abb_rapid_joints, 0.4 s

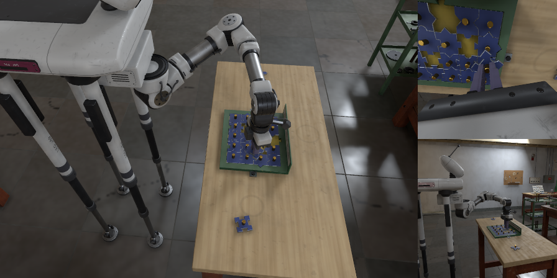R joints -45 108 85 123 72 84 -96, 613 -125 79, 0 0 -100, 32 -95 0, 11. Torso joints 584. Base. Camera 510 -759 916, -6 62 -78, 100 9 0
MoveAbsJ [-45.5,108.1,85.1,123.4,72.1,84.1,-96.2], vmax, fine, tool0;
g_MoveTo 10.8;
Set_torso [584.1];
Set_base [0.0,0.0,0.0];

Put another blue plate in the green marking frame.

MoveAbsJ [-51.4,109.2,89.8,122.1,73.7,80.2,-118.4], vmax, fine, tool0;
g_MoveTo 0.0;
Set_base [0.1,0.0,0.0];
